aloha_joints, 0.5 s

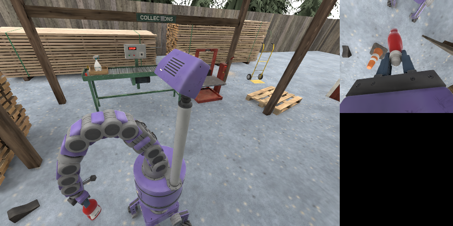R joints -2 10 2 30 -6 10 -33, 454 7 410, -1 1 -100, -61 79 1, 30. Torso joints 22. Base. Camera 233 502 1291, -39 -71 -58, -89 44 6
[-0.027, 0.176, 0.034, 0.522, -0.104, 0.179, -0.570, 0.32, 0.022, 0.000, 0.000, 0.000]

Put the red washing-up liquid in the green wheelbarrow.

[-0.027, 0.175, 0.034, 0.521, -0.104, 0.182, -0.569, 0.27, 0.023, 0.096, 0.006, 0.120]
